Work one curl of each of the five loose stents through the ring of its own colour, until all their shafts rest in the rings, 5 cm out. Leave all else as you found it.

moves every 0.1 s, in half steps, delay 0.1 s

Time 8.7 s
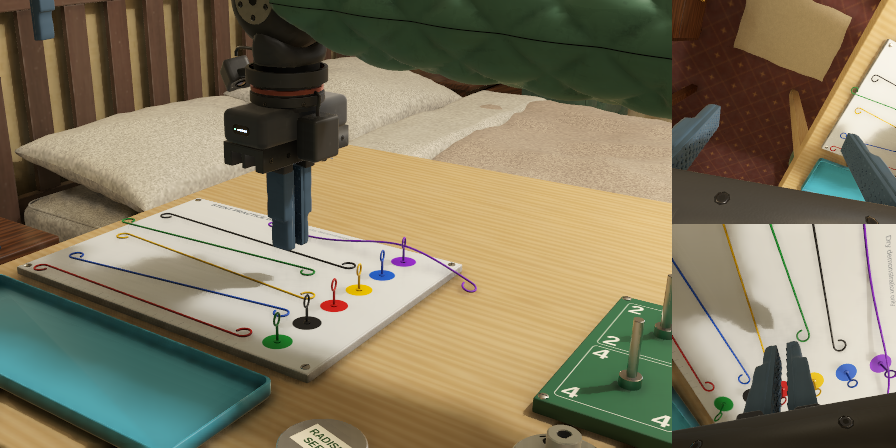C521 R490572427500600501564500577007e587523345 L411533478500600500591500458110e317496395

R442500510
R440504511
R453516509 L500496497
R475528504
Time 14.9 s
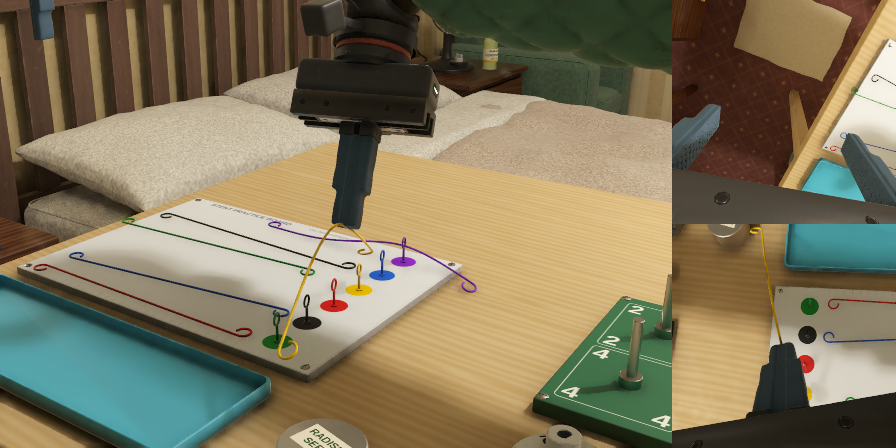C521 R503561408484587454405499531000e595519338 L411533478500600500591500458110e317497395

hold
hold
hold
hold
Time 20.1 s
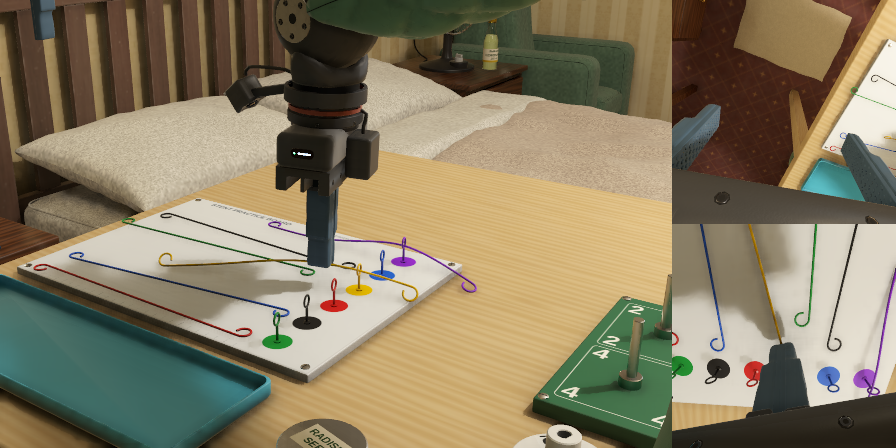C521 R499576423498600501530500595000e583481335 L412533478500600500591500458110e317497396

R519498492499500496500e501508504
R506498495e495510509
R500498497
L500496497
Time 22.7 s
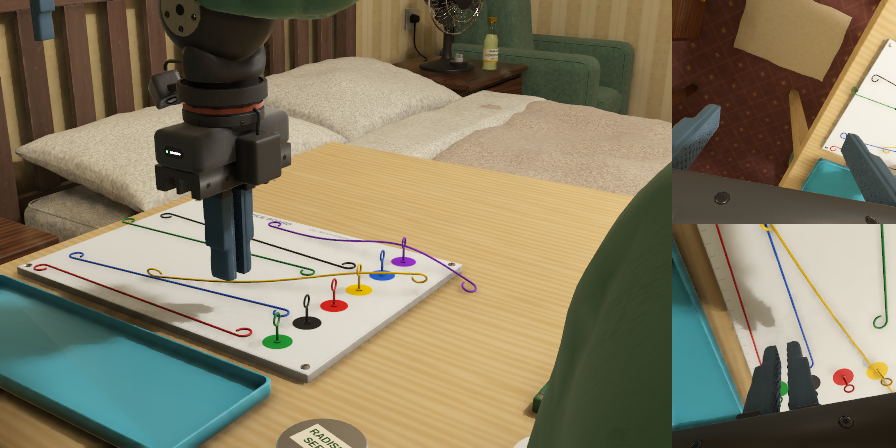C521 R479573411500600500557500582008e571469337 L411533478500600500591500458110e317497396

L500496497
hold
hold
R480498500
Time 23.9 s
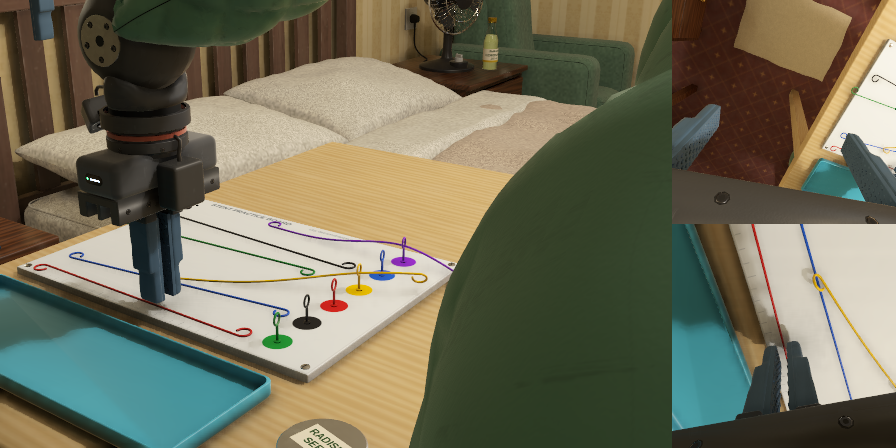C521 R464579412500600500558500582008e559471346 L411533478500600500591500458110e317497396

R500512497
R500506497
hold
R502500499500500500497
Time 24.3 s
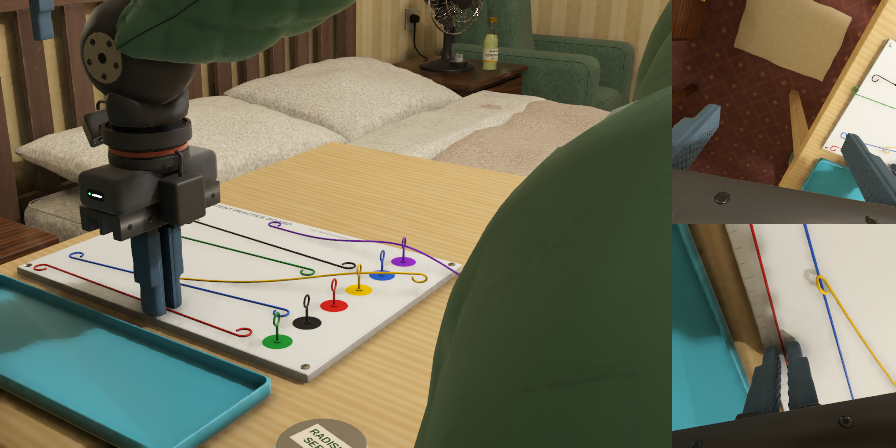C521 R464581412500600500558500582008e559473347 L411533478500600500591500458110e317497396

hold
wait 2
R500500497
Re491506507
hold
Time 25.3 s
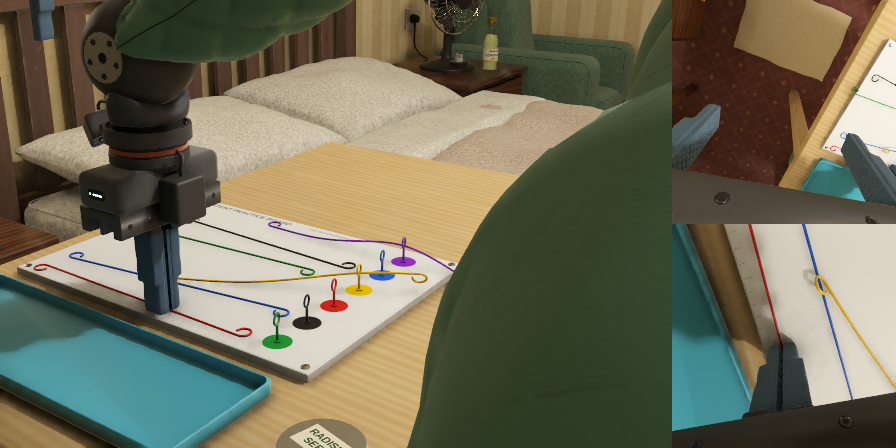C521 R464581412500600500558500582002e559473347 L411533478500600500591500458110e317497396

R509434493523500533500
R508430491524498534500e584510451
R511428489524488537500e594528448 L500496497
R510430484523474538500e601554451
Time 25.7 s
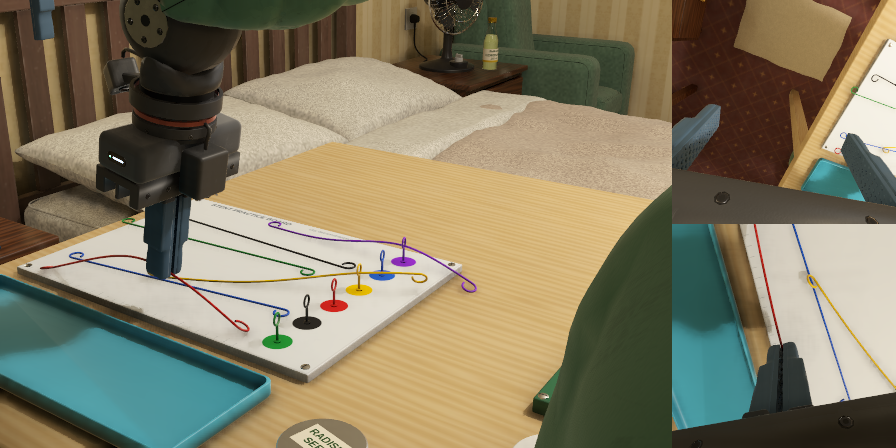C521 R465571411481597514557500582002e574472337 L411532478500600500591500458110e317497396

R515446483515460532500
R516462482510448523500
R519482480504432512500e555612505
R526494475501420504500e534606517 L500496497
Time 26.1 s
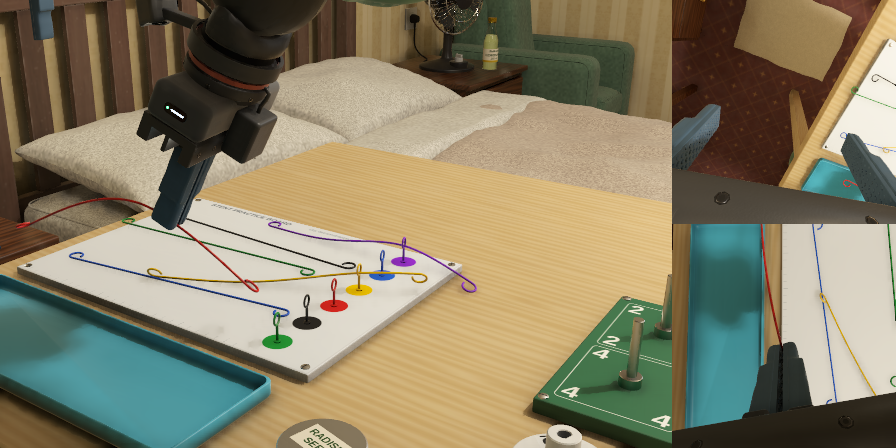C521 R467559408456589516534500594002e593485328 L411532478500600500591500458110e317497396

R533498471498414501500e519598524
R540498471498414501500e507584525
R550498473500412500500e500568523
R557498475500412500500e491552525
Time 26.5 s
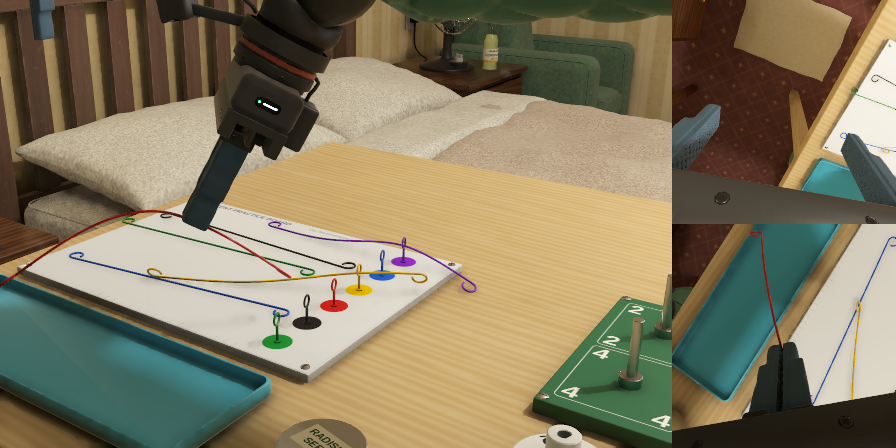C521 R474559403453588489477500597002e599502330 L411533478500600500591500458110e317497396

R565498479499410498500e487544526
R569500484499412498500e481538530
R565504489499424498500e483528524
R559508494499436498500e483520521 L503496498
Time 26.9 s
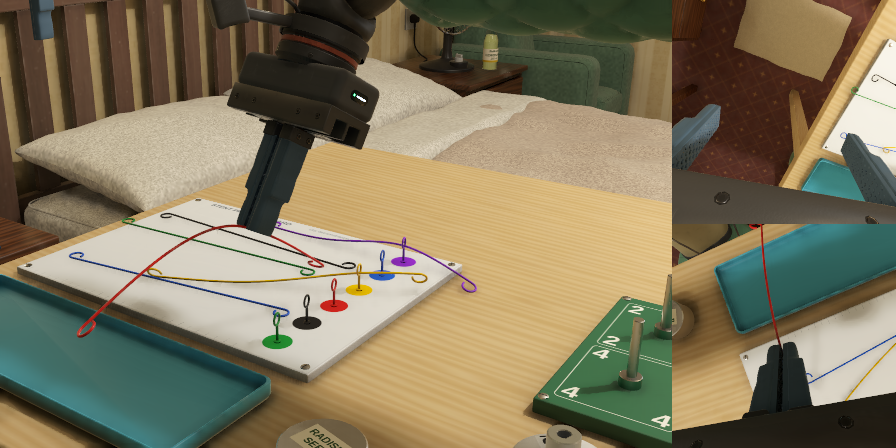C521 R487559400468588464425499566002e598510334 L411533478500600500591500458110e317497395

R546510497499450498500e483520521
R533504500500464497500e487510516
R520502500500480497500
hold
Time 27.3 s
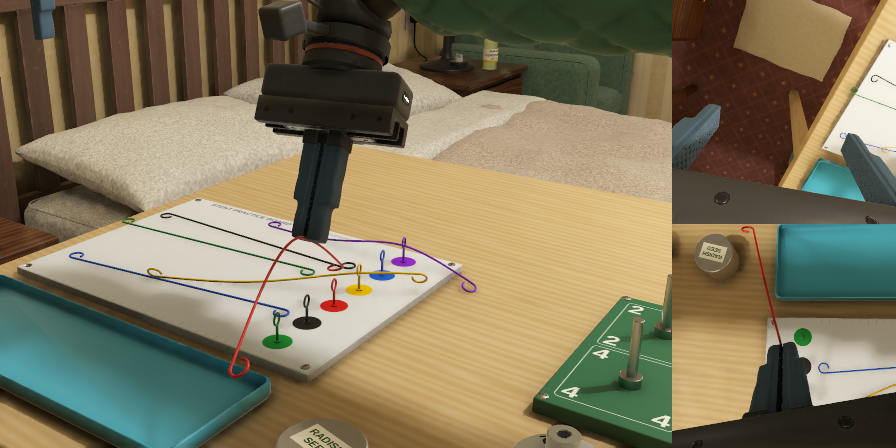C521 R496561399483587454406500534002e596513336 L412532478500600500591500458110e317497396

hold
hold
hold
hold
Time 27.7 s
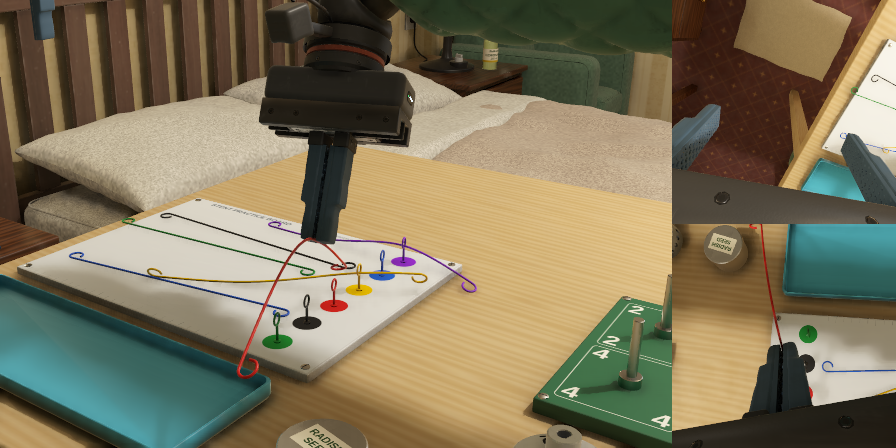C521 R497561400485587454405500531002e596513336 L411533478500600500591500458110e317497396

hold
hold
hold
hold
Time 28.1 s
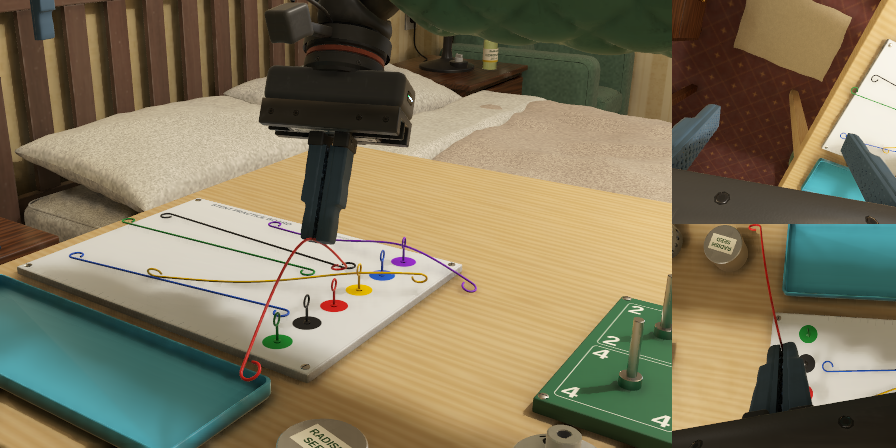C521 R497561400485587454405500531002e596513336 L411533478500600500591500458110e317497396

hold
hold
R502508499
R502518499
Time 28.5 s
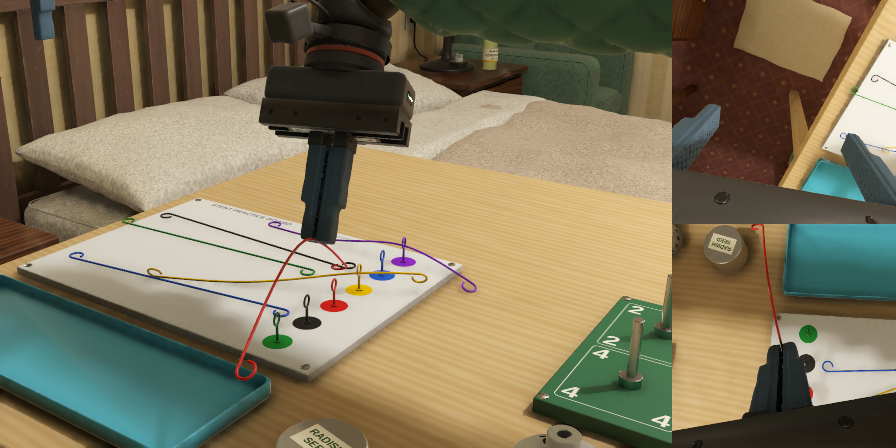C521 R497561400485587454405500531002e596513336 L411533478500600500591500458110e317497396

R500524497 L500496497
R499520496501500502500
R496512495
R493504495
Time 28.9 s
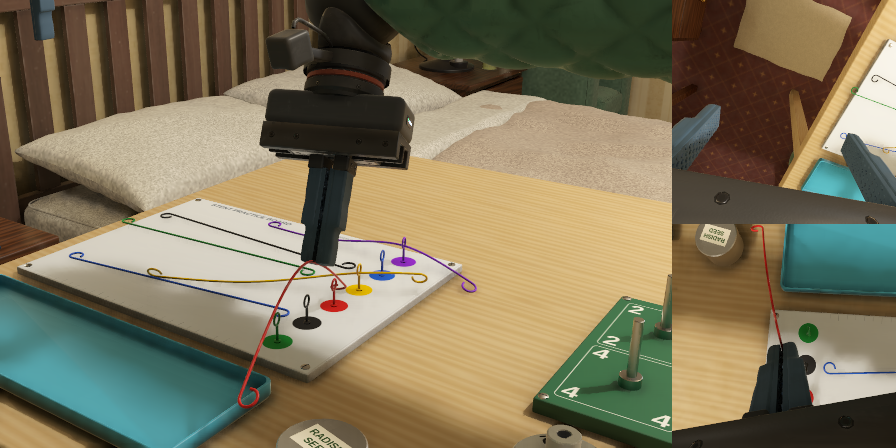C521 R497566400485587454405500531002e596516336 L411533478500600500591500458110e317497396

R492498493
R494494492
R498490491
R503490490500498500500
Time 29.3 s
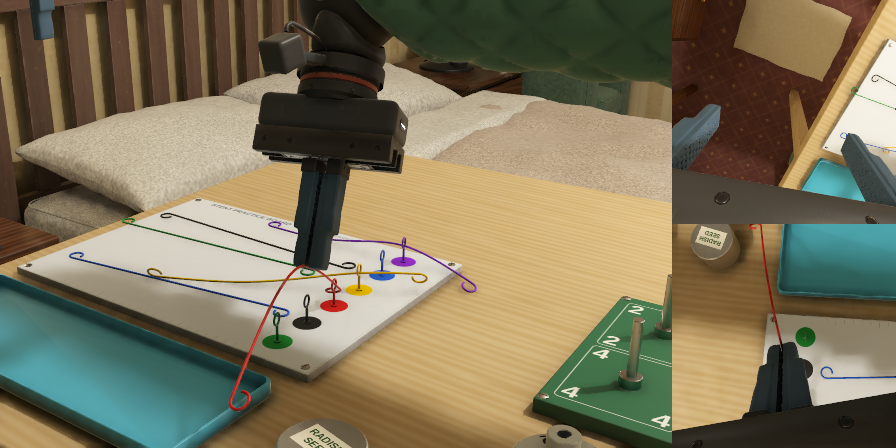C521 R496566399485588454405500531002e596516336 L411533478500600500591500458110e317497396

R511490489500490500500e495496504
R521492488500478500500
R532492492500460500500e491494507
R540492496500446500500e481486515
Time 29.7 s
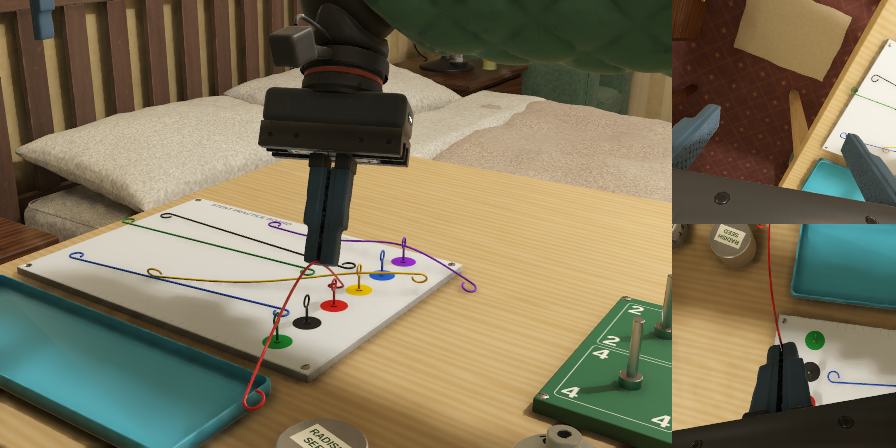C521 R499565397490588453402500521002e597514336 L411532478500600500591500458110e317497396

R543486507500432500500e475482520
R541480513502428499500e471490525
R523476513502438499500e470494526
R507476505499456498500e471496525
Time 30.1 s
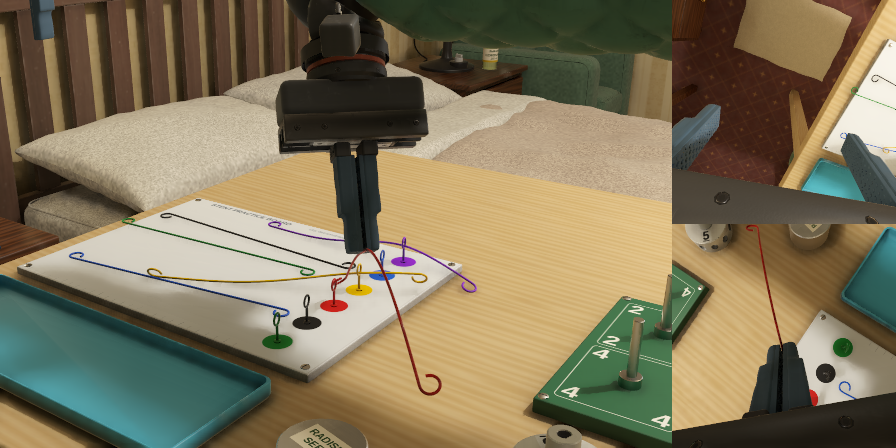C521 R507562399512588453403500475002e594511338 L411533478500600500591500458110e317497396

R491484495499476498500e478500520
R483492485500494500500e486506514
R478502479502506499500e492510509
R477508477500518500500e497512505
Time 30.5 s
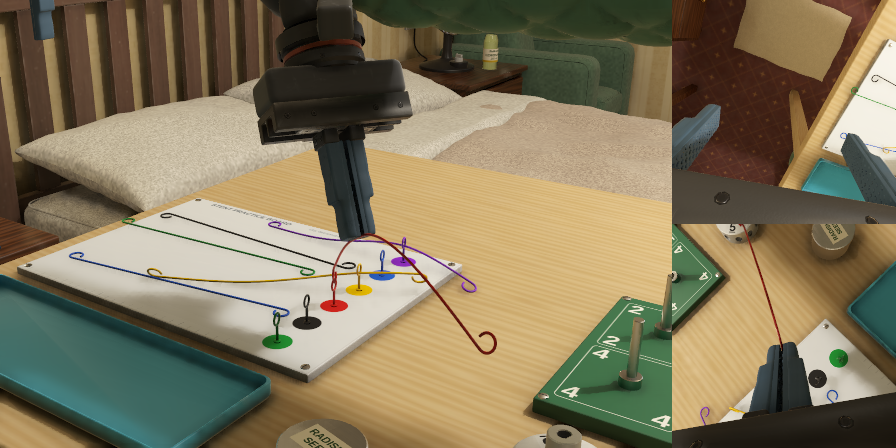C521 R505560398518587455408500462002e591509340 L411533478500600500591500458110e317497396

R471512477500534500500e500512503
R470512481501546502500e508514497
R467510488501558502500e509514495
R466504496500568500500e511514494
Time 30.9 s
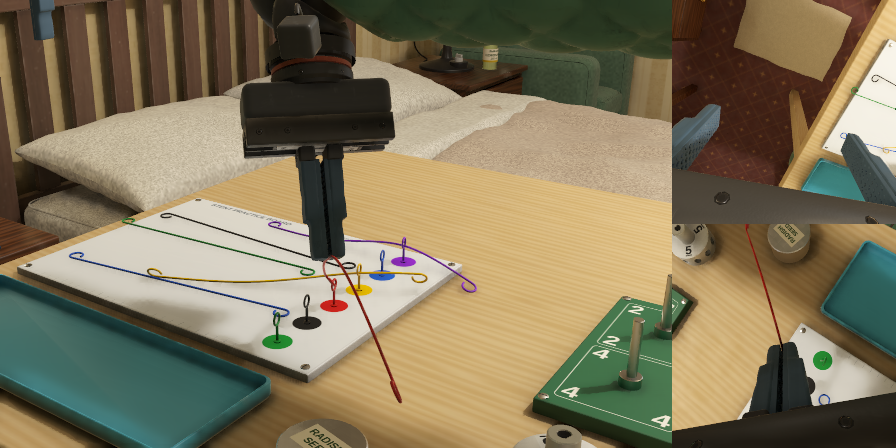C521 R499563394507588452401500487002e592510339 L411533478500600500591500458110e317497396

R464500506500582500500e516508488
R460496514500594500500e521504481
R459496522501600502500e521504481
R461496528501600502500e523498477
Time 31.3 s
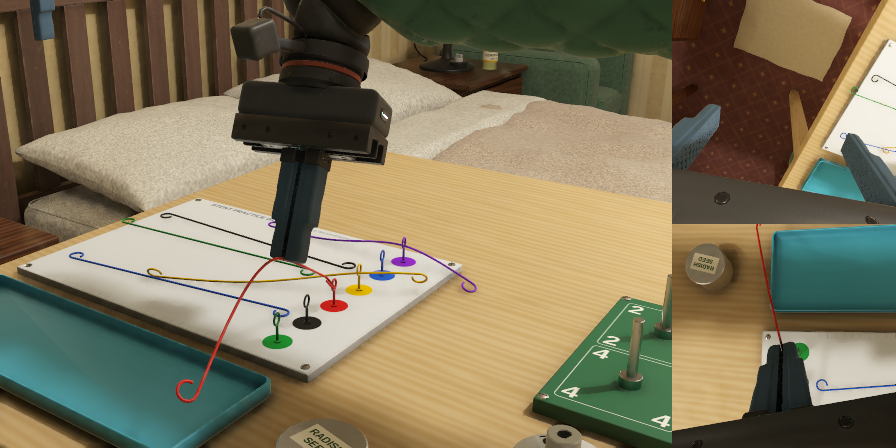C521 R491563396479588457411501545002e596510336 L411533478500600500591500458110e317497396

R463496537501600502500e520488477
R466498547501602502500e515480478
R474498554501600502500e509474483
R483498559501598502500e502462486
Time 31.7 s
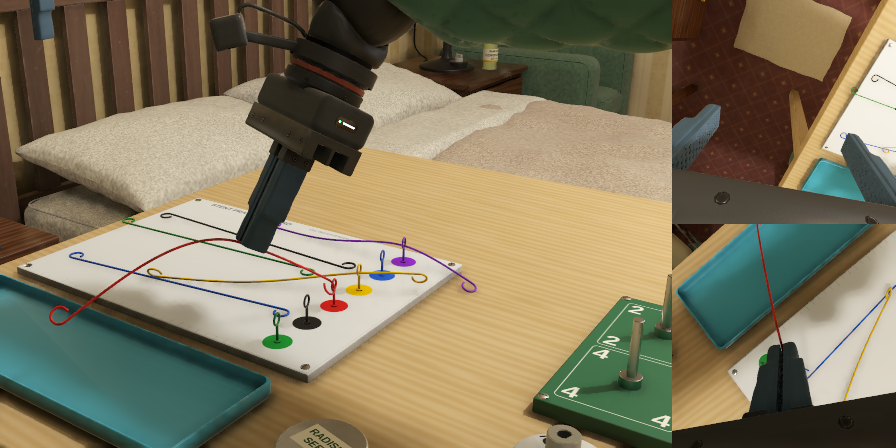C521 R483563405456588481462501593002e600506330 L411533478500600500591500458110e317497396

R495498558503594500500e493452491
R504500553503586498500e485440491
R509500544502570496500e478440497
R509502534501556494500e469446506
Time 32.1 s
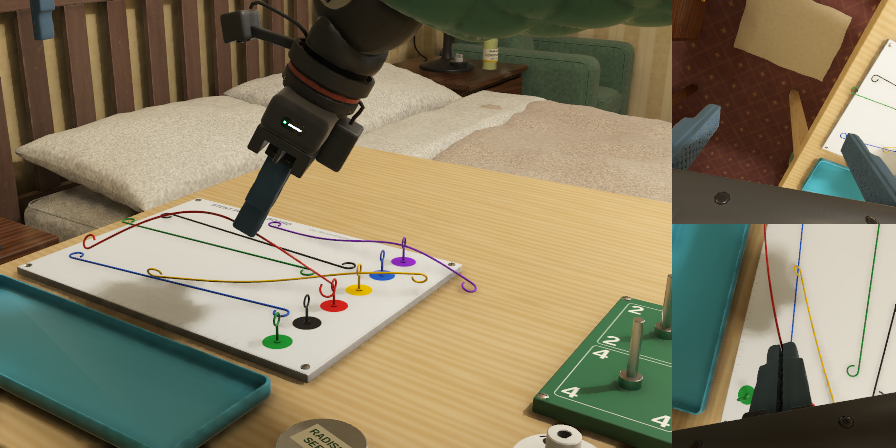C521 R482564416454588511524500597002e600495326 L411533478500600500591500458110e317497396

R509510524494540487500e458452521
R507520512490526477500e442454536
R509528505485512468500e431460545
R512532499481504464500e427470550
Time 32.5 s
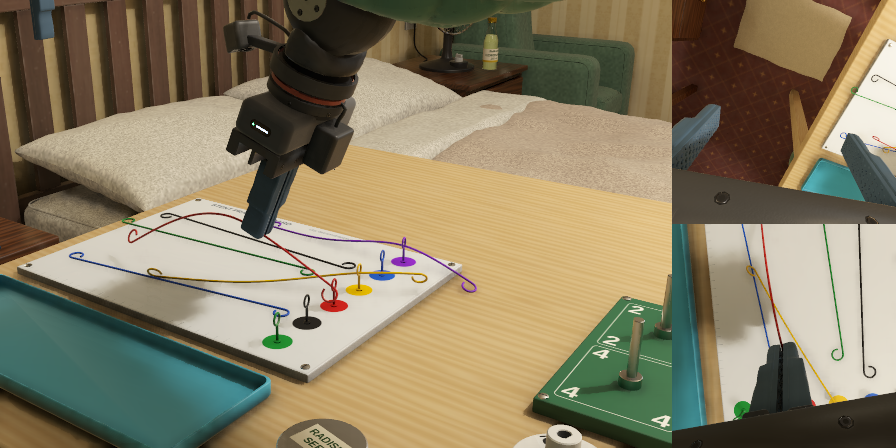C521 R484567421468593517548500588002e592482328 L411532478500600500591500458110e317497396

R524532491480500465500e435482546
R534526486482500468500e450484534
R545522477487500474500e471492518
R550516473490500480500e486496508
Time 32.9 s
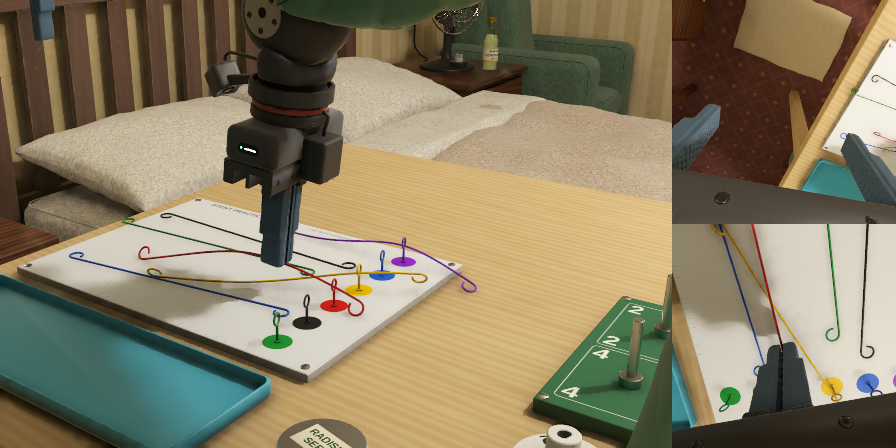C521 R489574420491600505549500587002e581476334 L411533478500600500591500458110e317497396

R543510474493500488500 L502496496
R532504480495500491500
R519500488
hold
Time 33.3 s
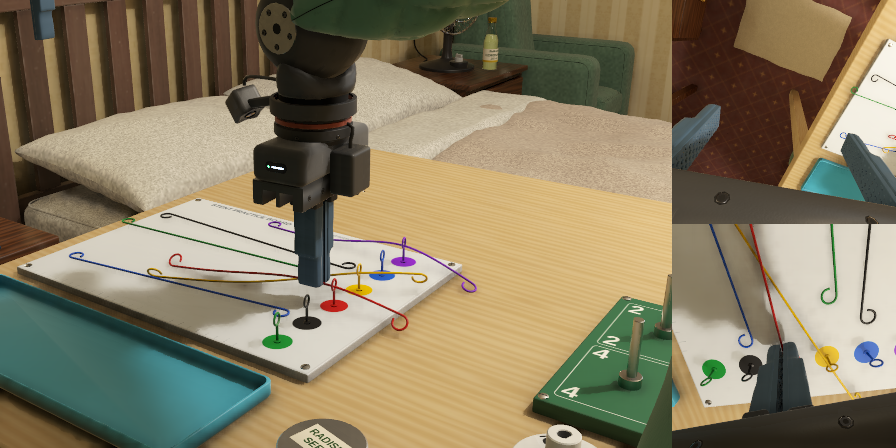C521 R497577415500600500549500587002e581473333 L411532478500600500591500458110e317497396

R500496497 L500496497
hold
R500496497500500500507
hold
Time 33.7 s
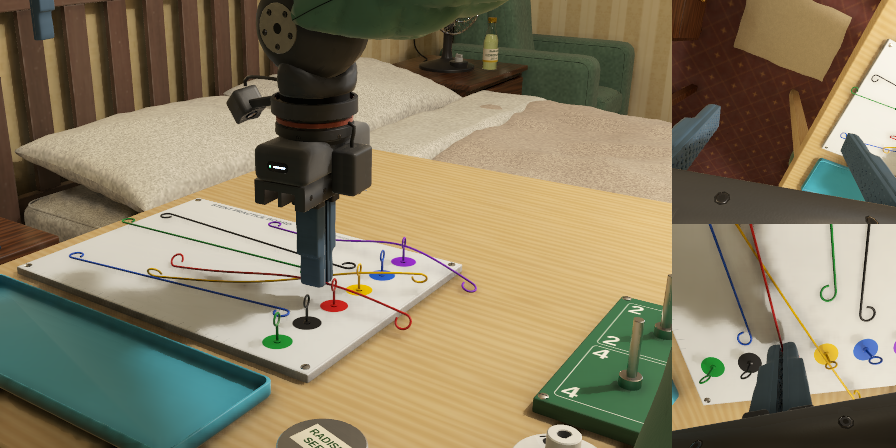C521 R497576415500600500549500587002e581473332 L411533478500600500591500458110e317497396

hold
R500498497
hold
R499486498
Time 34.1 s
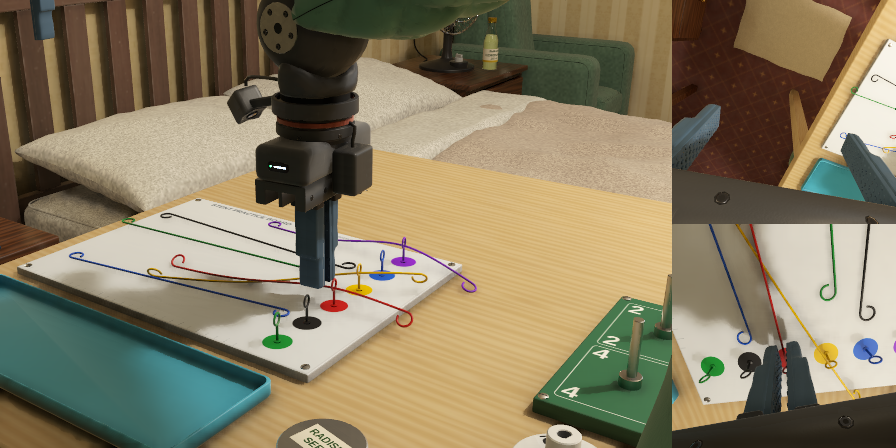C521 R497576415500600500549500587007e581473332 L411532478500600500591500458110e317497396

R497468500
R480460513e477496516
R452470530500504500500e451500538
R431488545500506500500e432512559
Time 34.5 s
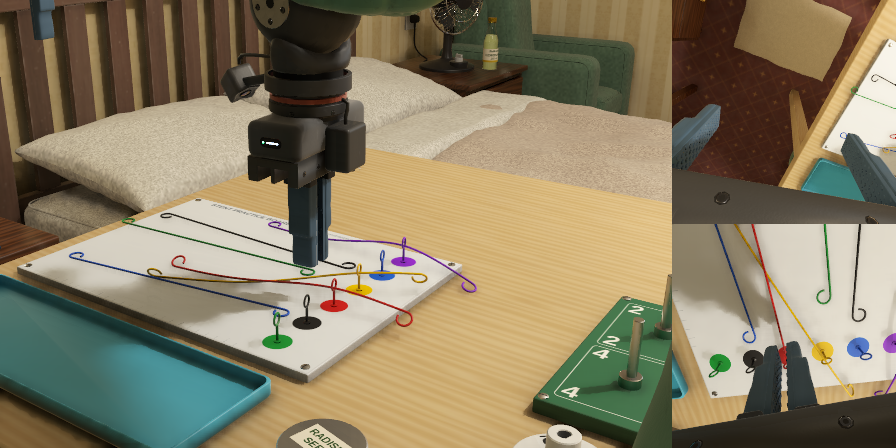C521 R494571417500600500549500587007e580471332 L411532478500600500591500458110e317497396

R424504550500506500500e427524565
R431508545501504502500e433526560
R446506532501504502500e446524548
R469502519
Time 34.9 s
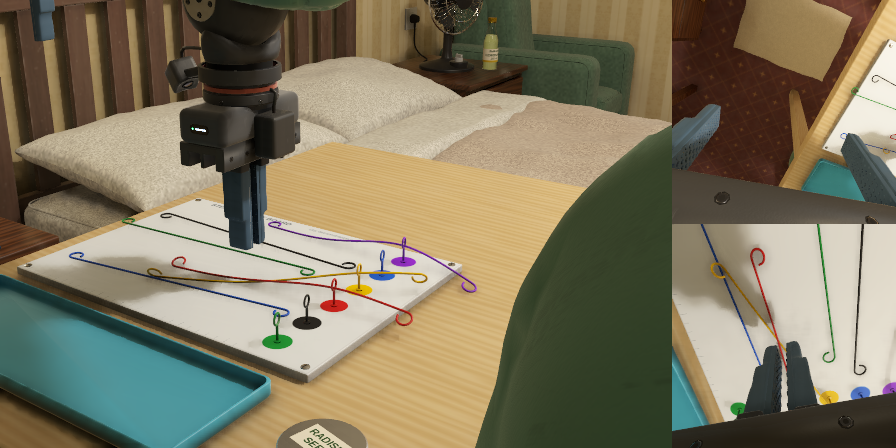C521 R480572427500600500552500585007e566473342 L411533478500600500591500458110e317497396

hold
R500496500
R500496497
hold
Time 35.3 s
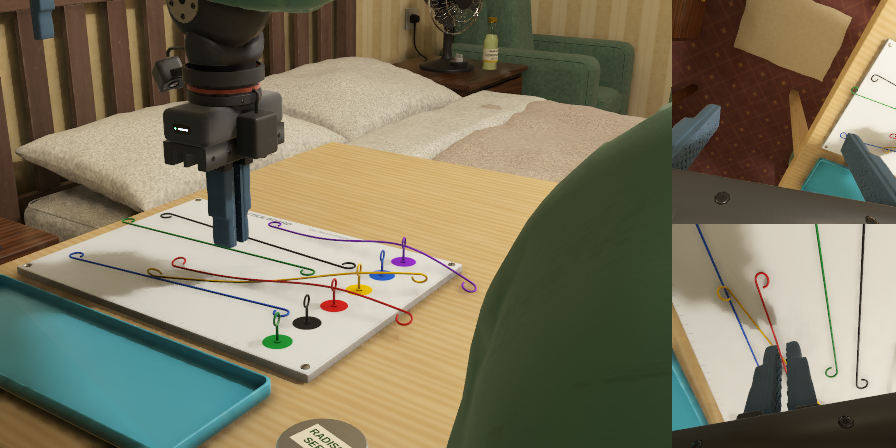C521 R477573429500600500553500585007e563473345 L411532478500600500591500458110e317497396

hold
R501498517
R501498540
R502500557
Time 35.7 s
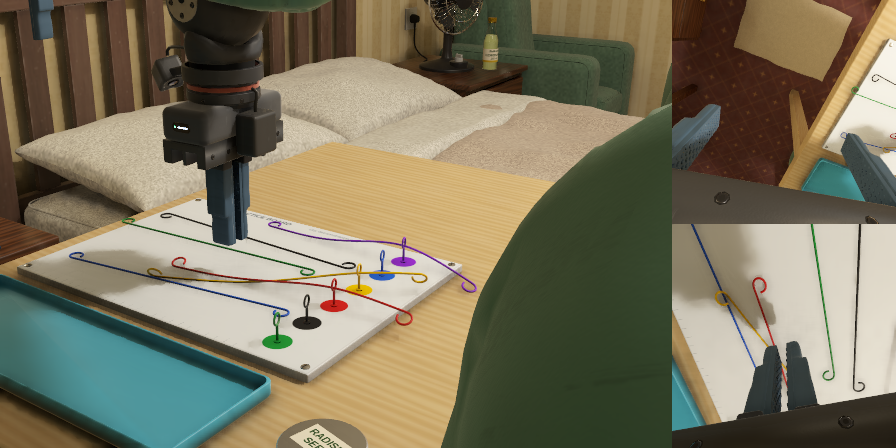C521 R477572431500600500553500585007e562474346 L411532478500600500591500458110e317497396

R501504560502498499500e463536537
R502516547e466536534 L500496497
R500528528e475538530
R503532510e486536524
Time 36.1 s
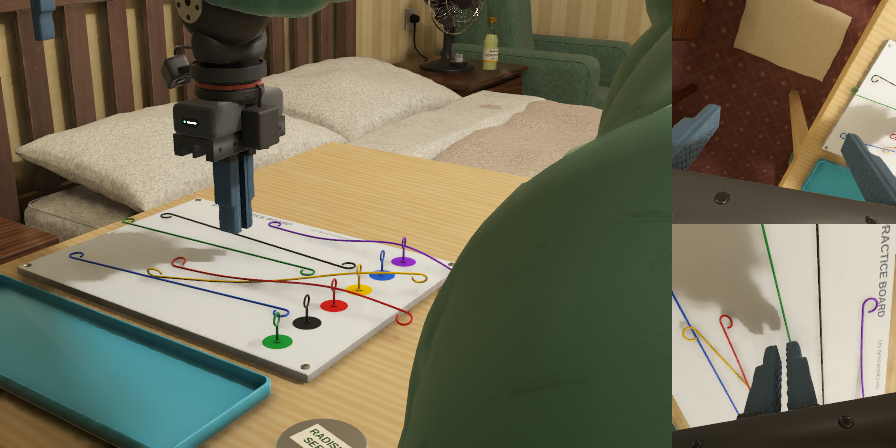C521 R477575442500600500552500585007e557479351 L411533478500600500591500458110e317497396

R501524502 L502496496
R500514497
R500510497
R500506497
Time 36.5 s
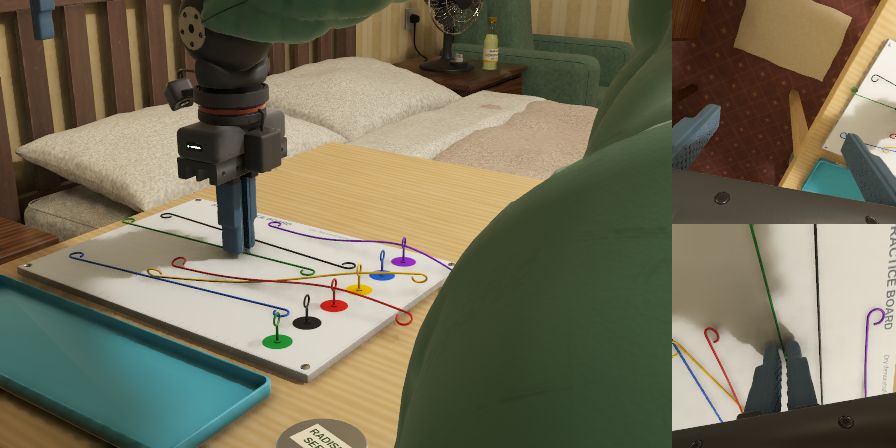C521 R477581443500600500552500585007e556482353 L411533478500600500591500458110e317497396

R500502497
hold
R500500497500500500497
hold
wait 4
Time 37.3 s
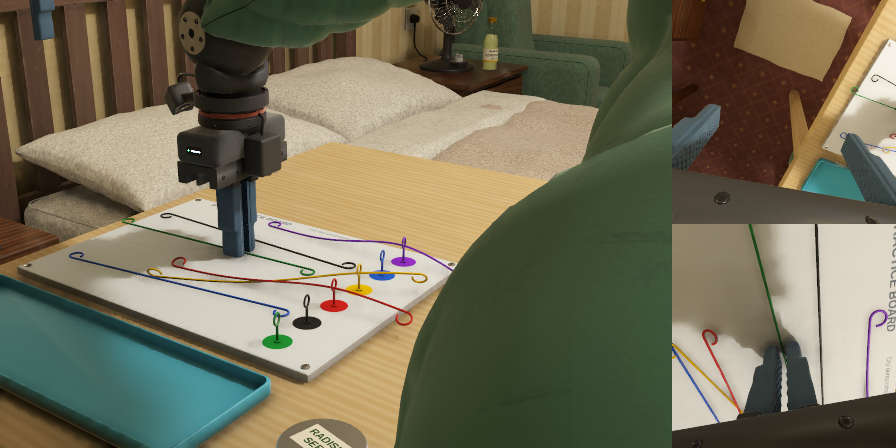C521 R477581443500600500552500585007e556483353 L411533478500600500591500458110e317497396

hold
hold
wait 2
R502478496507500512500
R505454496514500524500
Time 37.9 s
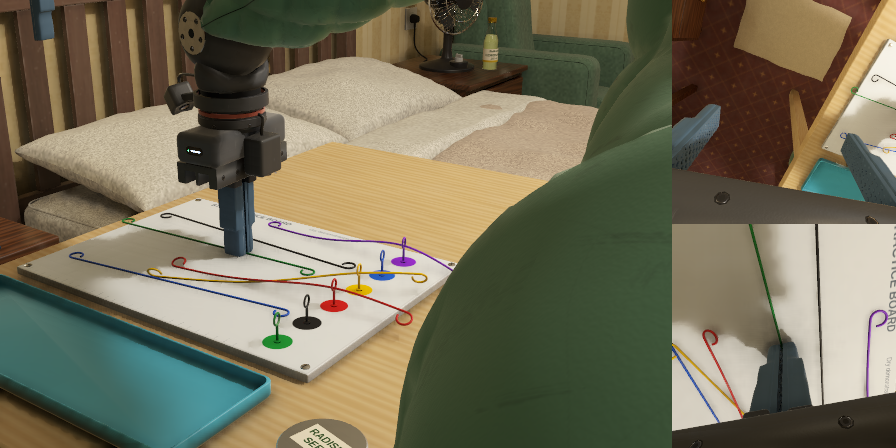C521 R477581443500600500552500585001e556483353 L411533478500600500591500458110e317497396

R511432494520500532500e577508462
R510430490523502535500e579510458
R512426486524512537500e583508450
R516430482526526536500e579500442
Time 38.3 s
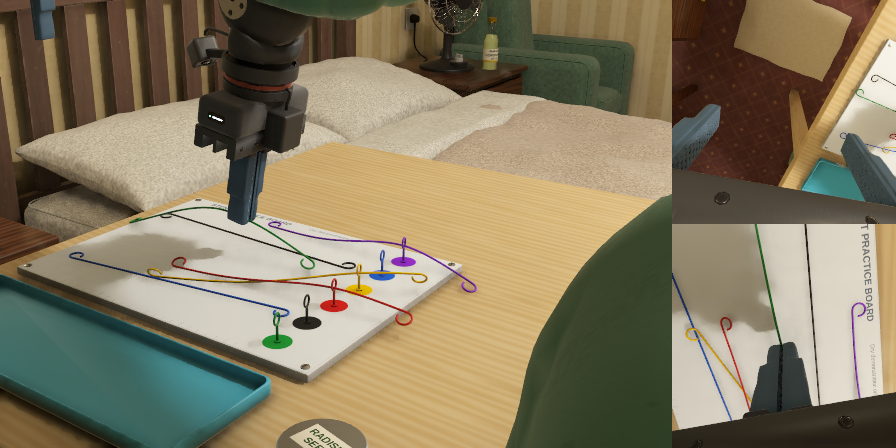C521 R478570443481597513553499585001e571482345 L411532478500600500591500458110e317497396

R521442478522540528500e554472442
R523458471518552519500e520442448
R523478464510562510500e481414459
R525490460504570505500e447394465
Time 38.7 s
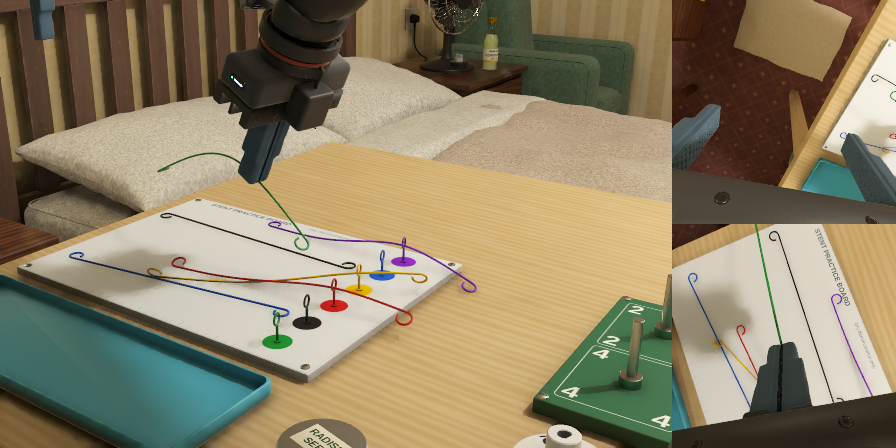C521 R482559439468589534573499569001e583474331 L411532478500600500591500458110e317497395

R528496455500574500500 L499496498
R534496450500576500500
R537496443500576500500e419412478
R541498432498582501500e435436482 L505496496
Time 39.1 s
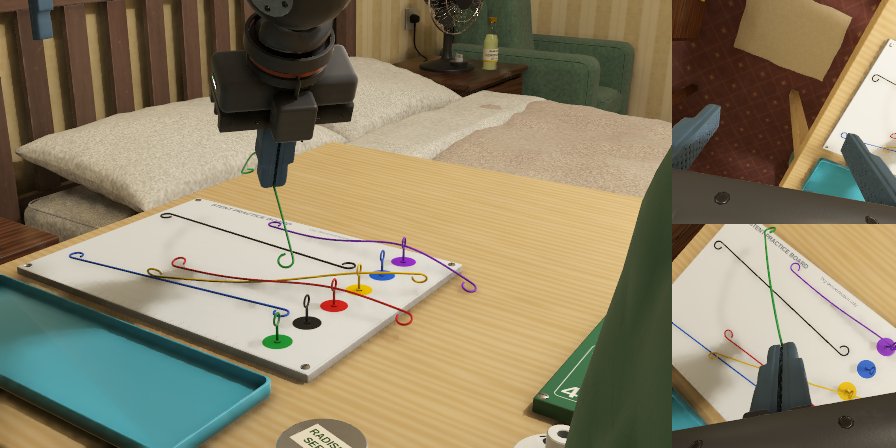C521 R487558430488587547597500525001e570450322 L411532478500600500591500458110e317497396

R540500425498582501500e467470493
R534506427500574500500e501506507
R529508436499562498500e500512513
R522510447499548498500
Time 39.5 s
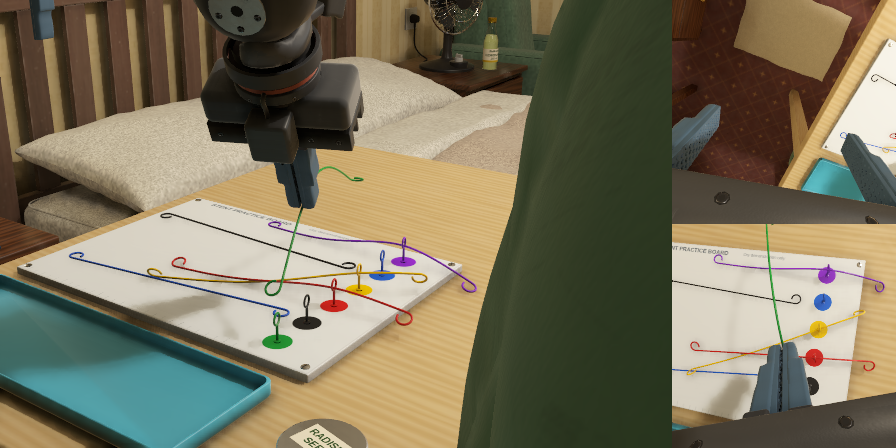C521 R495559416514587547595501470001e563440317 L411532478500600500591500458110e317497396

R513506459500536500500
R506502475500520500500
hold
hold
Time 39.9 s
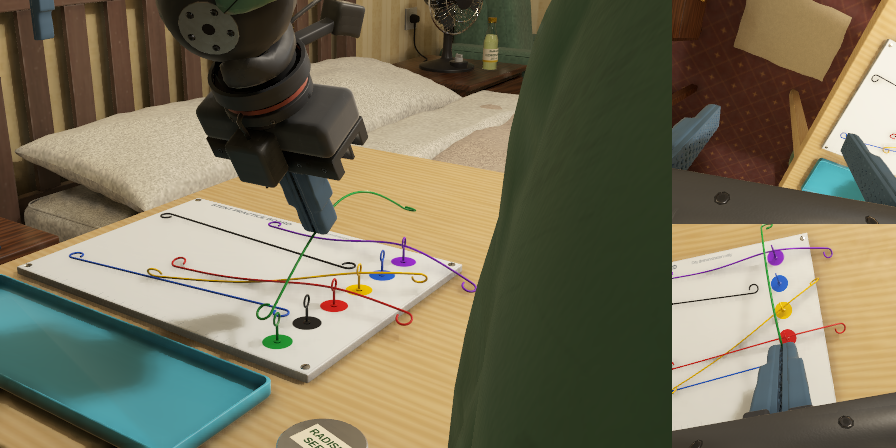C521 R498561408526587542585501447001e561439316 L411532478500600500591500458110e317497396

hold
hold
hold
hold
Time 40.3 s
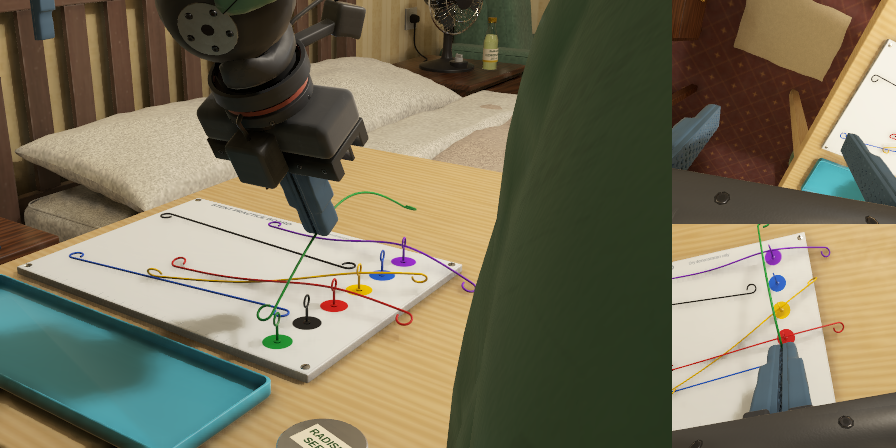C521 R498561408526587541584500446001e561439317 L411533478500600500591500458110e317497396

hold
hold
hold
hold
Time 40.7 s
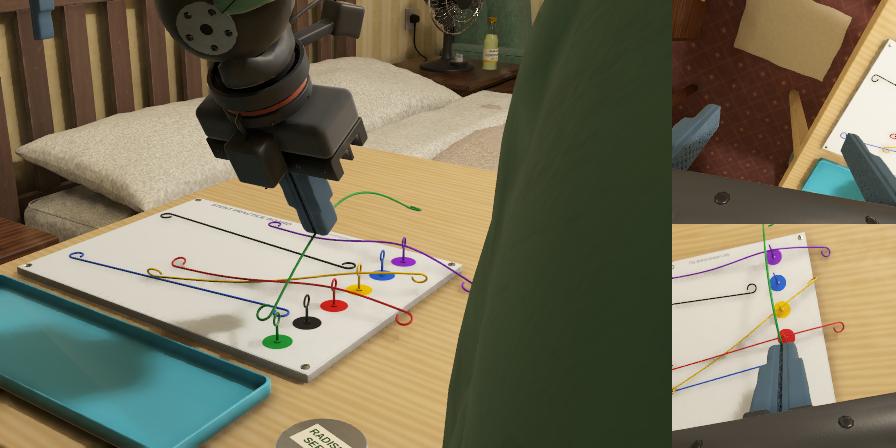C521 R498561408526587541584500446001e561439317 L411532478500600500591500458110e317497396

hold
hold
hold
hold
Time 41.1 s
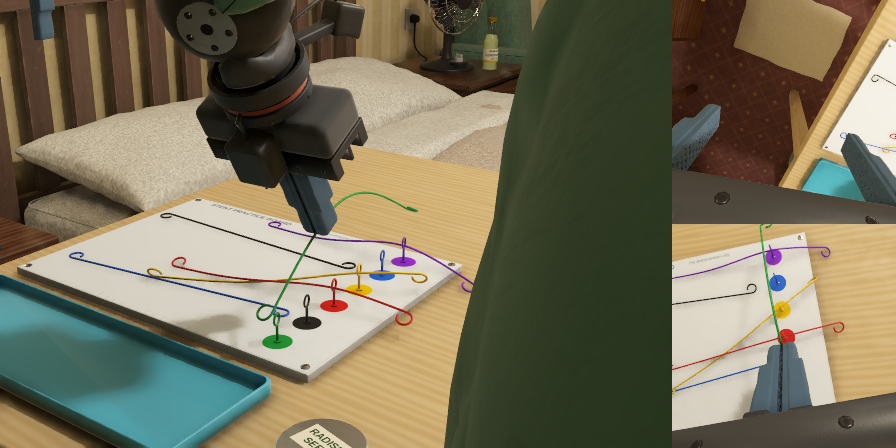C521 R498561408526587541584500446001e561439317 L411532478500600500591500458110e317497396

R499508496
R498520494
R499526496
R502520499498500501500
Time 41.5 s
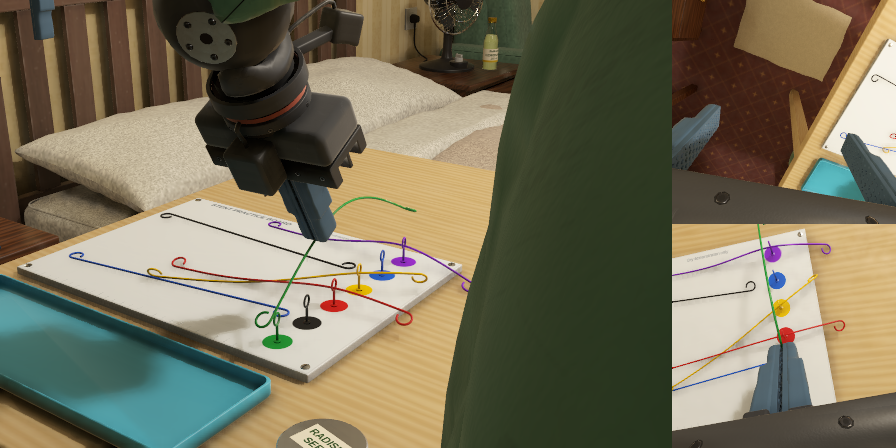C521 R498563408526587541584500446001e561440318 L411532478500600500591500458110e317497396

R500512503
R498504504
R499498506
R502492506e493506513
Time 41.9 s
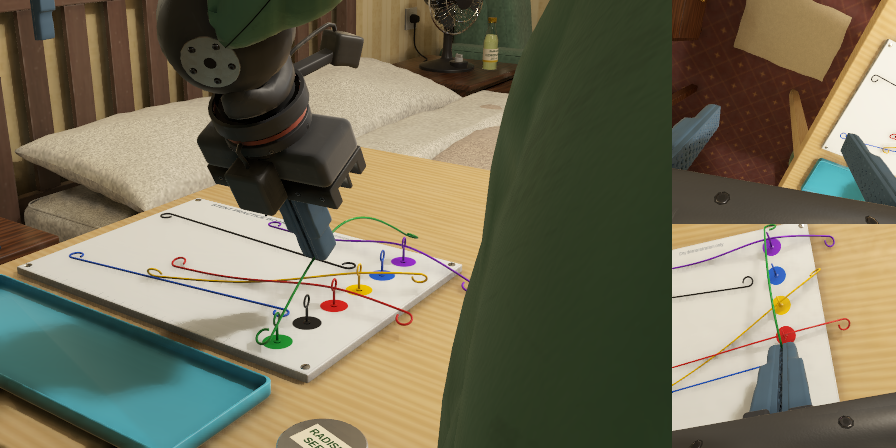C521 R498566409526588541584500446001e561442320 L412533478500600500591500458110e317497396

R504490505
R506490501
R513492494500510500500
R520492487500522500500
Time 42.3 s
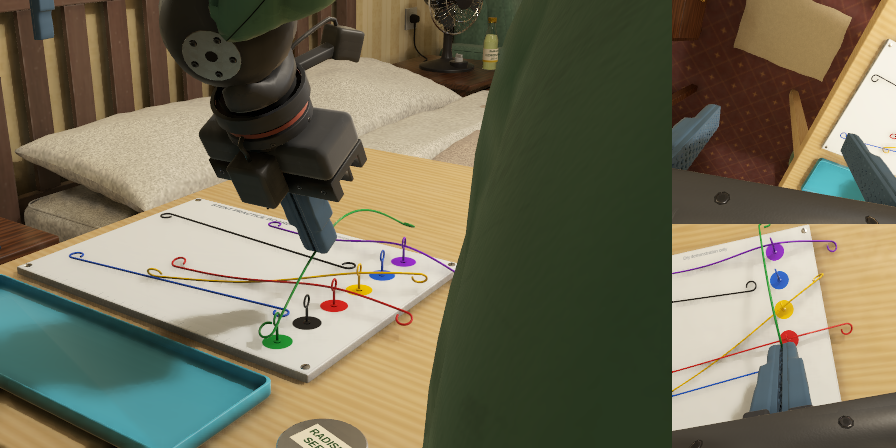C521 R498565410526588541584500446001e560441320 L411532478500600500591500458110e317497396

R524492476500540500500
R527492466502554499500e466490512
R522486460502568499500e452484513
R512480457500572500500e450486514
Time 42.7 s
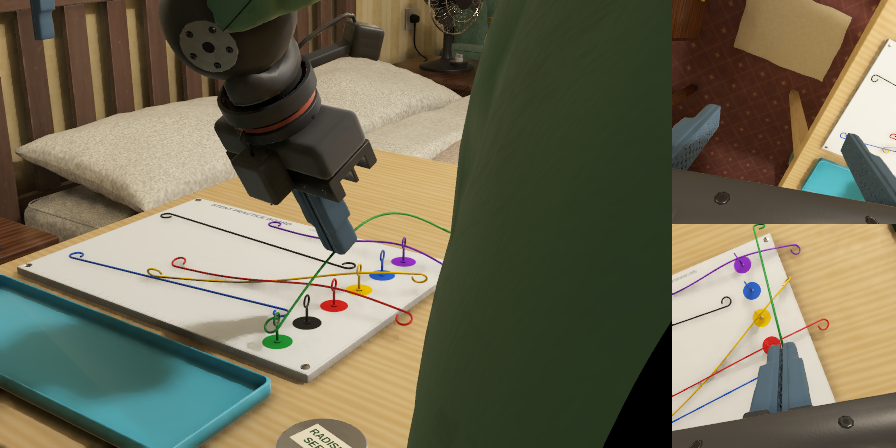C521 R503564406535588533568500427001e557439319 L411532478500600500591500458110e317497396

R504474469500562500500
R499476486500544500500
R498484507500522500500
R500492520
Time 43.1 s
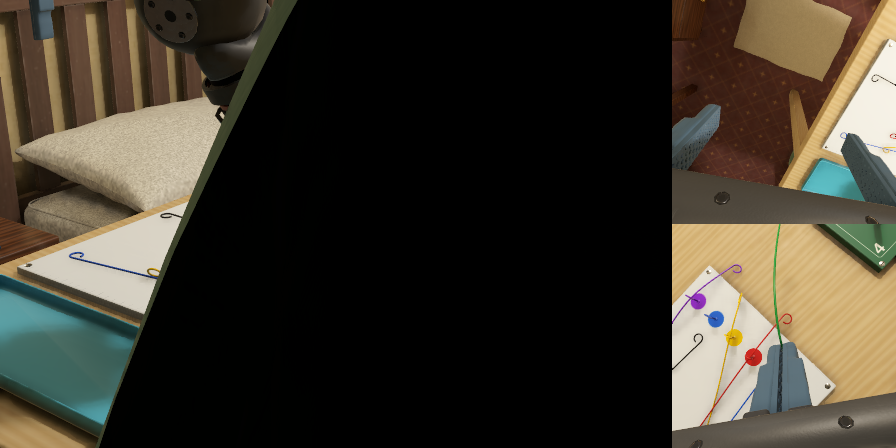C521 R504560401546587516532500405001e549435319 L411532478500600500591500458110e317497396

R503502526499494498500
R501508530500482500500
R499514531500466500500e510526523
R498512532500454500500e519526518
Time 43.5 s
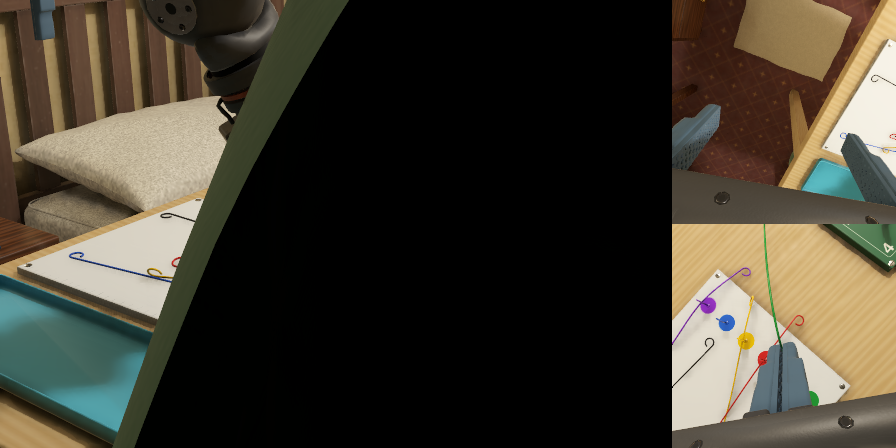C521 R504561406546587516534500406001e549437322 L411533478500600500591500458110e317497396

R490508529500444500500e527524512
R481502525501436502500e538524506
R472500520501426502500e547528501
R465498520501416502500e558534500
